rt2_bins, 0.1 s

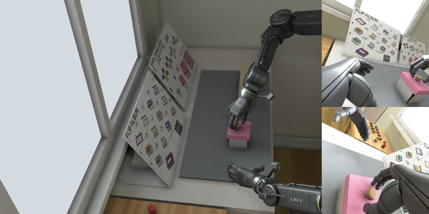R 477 16 865, 5 -1 -100, 58 81 2, 36, tips 12 15 104, 20 63 105, 6 64 106, -8 34 55, -18 33 50. L 432 218 860, 4 -91 -42, -100 -4 -1, 81, tips 13 17 99, 17 -95 101, 3 -96 102, -11 -96 99, -24 -93 82. Base. Camera 391 1156 1901, 26 -73 -63, -96 -25 -10

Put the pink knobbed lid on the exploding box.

0 127 126 136 129 128 129 140 128 128 128 128 128 128 128 128 128 128 128 128 128 128 128 128 128 128 128 128 128 0 128 128 128 128 128 128 128 128 128 128 128 128 128 128 128 128 128 128
